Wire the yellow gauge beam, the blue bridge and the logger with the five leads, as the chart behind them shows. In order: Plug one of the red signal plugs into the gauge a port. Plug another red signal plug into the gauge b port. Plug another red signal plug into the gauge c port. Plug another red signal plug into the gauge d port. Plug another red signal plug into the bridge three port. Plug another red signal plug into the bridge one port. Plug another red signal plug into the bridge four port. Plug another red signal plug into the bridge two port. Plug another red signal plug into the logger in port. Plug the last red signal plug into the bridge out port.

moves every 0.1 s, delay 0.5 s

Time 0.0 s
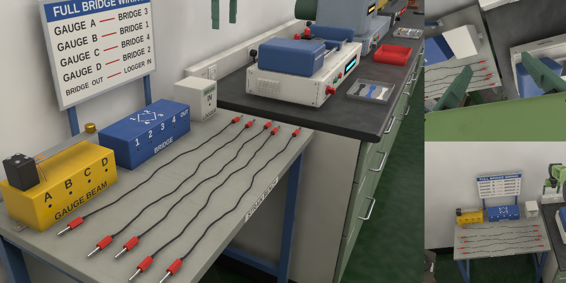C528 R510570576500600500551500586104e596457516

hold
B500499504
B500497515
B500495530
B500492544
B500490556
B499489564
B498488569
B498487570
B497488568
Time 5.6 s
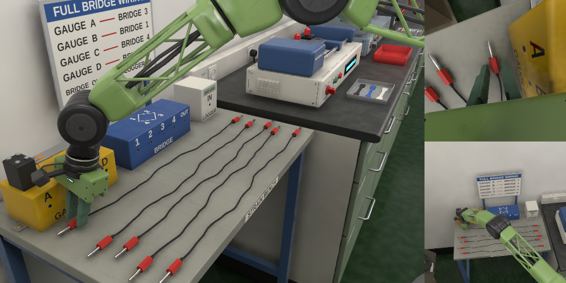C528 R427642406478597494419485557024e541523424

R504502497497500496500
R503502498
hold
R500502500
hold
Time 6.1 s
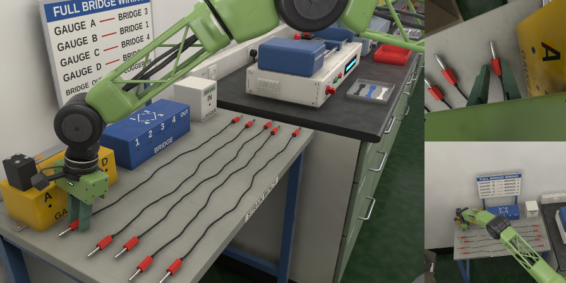C528 R430643404485598489418494557024e540526424

hold
R500502500500500500483
hold
hold
hold
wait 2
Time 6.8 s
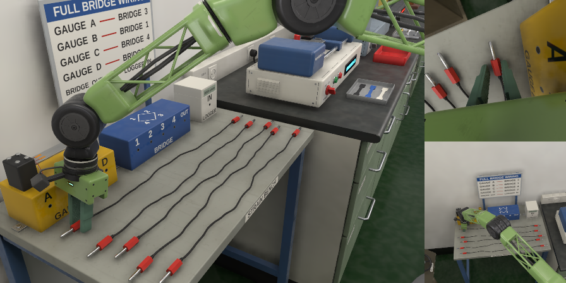C528 R430643404487598487418497557022e539527425

R500499500
R500497500500501500500
R500492501500505500500
R501487501500510499500
R501485499500516499500
R500487496500523500500
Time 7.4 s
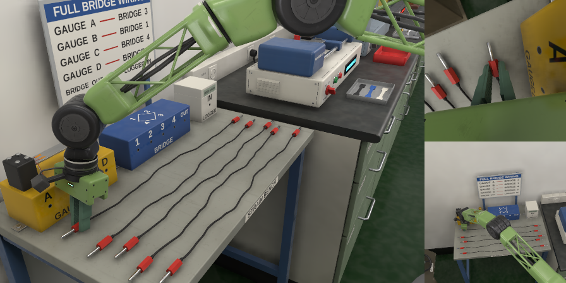C528 R430644404487598487418497557014e540527425

R499489494500528500500
R498489493500531500500
R498490494499532500500
R498491494499532500500
R498492493499532500500
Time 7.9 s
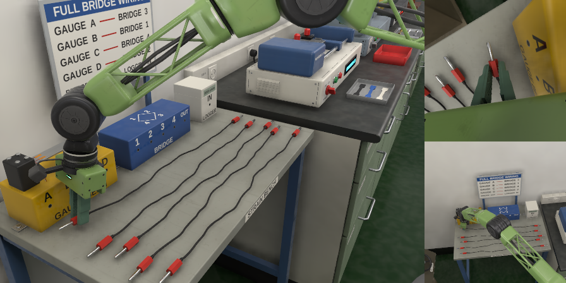C528 R430638404486598490431497572014e541522423

R498492492499533500500
R498492493500533500500
R497494495500531500500
R496500496499528500500
R495506499499523500500
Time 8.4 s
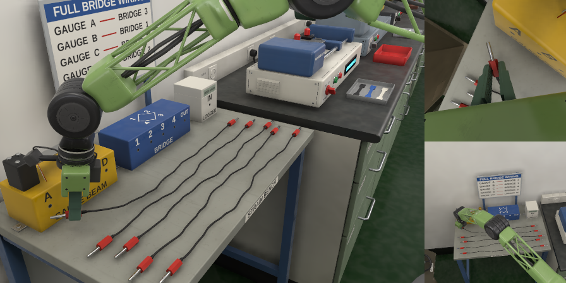C528 R430632400482598498484499599014e543519418

R495508501500516500500
R497508502500509500500
R498504501
hold
hold
